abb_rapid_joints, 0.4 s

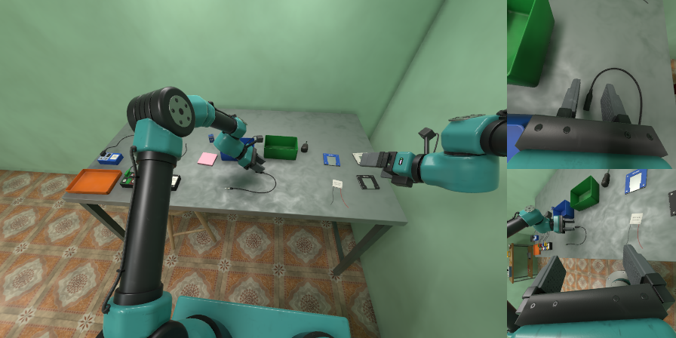R joints 11 4 121 52 29 124, 486 -299 279, 60 52 -61, 16 -83 -54, 94. L joints -5 55 84 43 47 64, 670 46 50, 0 -77 -64, -100 0 0, 36. Camera 49 9 700, 67 8 -74, 11 -99 0
T_ROB_R: MoveAbsJ [10.7,4.1,121.2,51.7,29.1,123.9], vmax, fine, tool0;
T_ROB_R: g_MoveTo 94.0;
T_ROB_L: MoveAbsJ [-5.1,54.5,83.6,42.6,47.4,64.1], vmax, fine, tool0;
T_ROB_L: g_MoveTo 36.1;

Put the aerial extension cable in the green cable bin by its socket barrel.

T_ROB_L: MoveAbsJ [-4.3,55.8,83.3,43.0,46.9,62.6], vmax, fine, tool0;
